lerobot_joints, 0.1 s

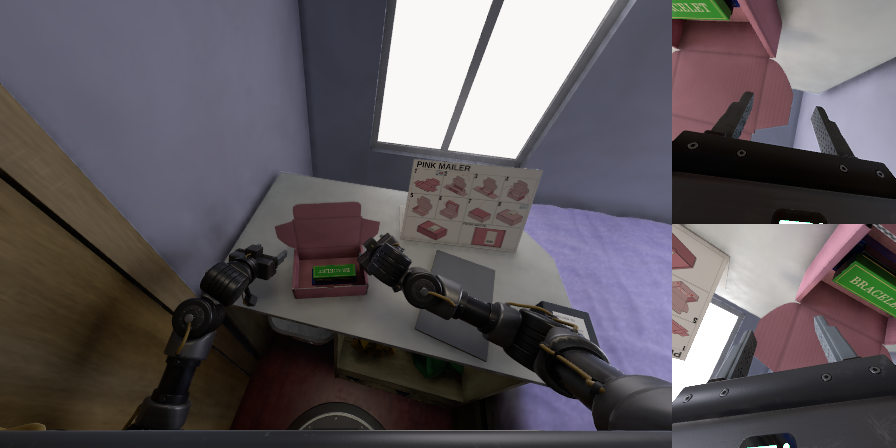R joints 32 23 -65 106 12 -77 14, 577 -110 162, 72 3 -69, -47 75 -46, 72. L joints 1 10 -8 114 -21 -55 21, 556 190 170, 80 -22 -56, 27 96 0, 72. Torso joints 906. Base. Head 0 49. Camera 129 0 779, 66 0 -75, 0 -100 0
{"right_j1.pos": 32.4, "right_j2.pos": 23.2, "right_j3.pos": -64.7, "right_j4.pos": 105.8, "right_j5.pos": 12.1, "right_j6.pos": -77.3, "right_j7.pos": 13.7, "right_grip.pos": 66, "left_j1.pos": 1.0, "left_j2.pos": 9.5, "left_j3.pos": -7.7, "left_j4.pos": 114.1, "left_j5.pos": -21.3, "left_j6.pos": -55.1, "left_j7.pos": 21.5, "left_grip.pos": 66, "t1.pos": 906.0, "forward.pos": 0.0, "left.pos": 0.0, "turn_left.pos": 0.0, "pan.pos": 0.0, "tilt.pos": 48.8}

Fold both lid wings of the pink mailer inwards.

{"right_j1.pos": 22.6, "right_j2.pos": 22.2, "right_j3.pos": -48.9, "right_j4.pos": 108.3, "right_j5.pos": 4.6, "right_j6.pos": -70.3, "right_j7.pos": 14.7, "right_grip.pos": 66, "left_j1.pos": 1.0, "left_j2.pos": 9.6, "left_j3.pos": -7.7, "left_j4.pos": 114.1, "left_j5.pos": -21.3, "left_j6.pos": -55.0, "left_j7.pos": 21.5, "left_grip.pos": 66, "t1.pos": 906.2, "forward.pos": 0.1, "left.pos": 0.0, "turn_left.pos": 0.0, "pan.pos": 0.2, "tilt.pos": 48.7}
